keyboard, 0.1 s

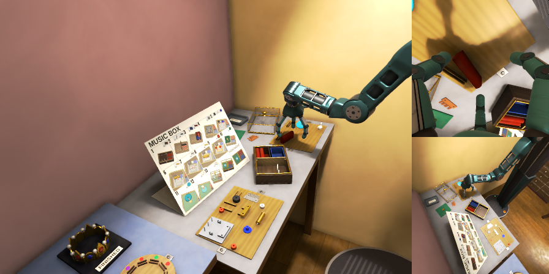R 344 675 1198, 0 100 0, -34 0 -94, 107, tips 0 -62 153, 54 31 152, -54 31 153. Base. Camera 734, -5 48 87, 99 10 0

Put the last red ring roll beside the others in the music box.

> f4
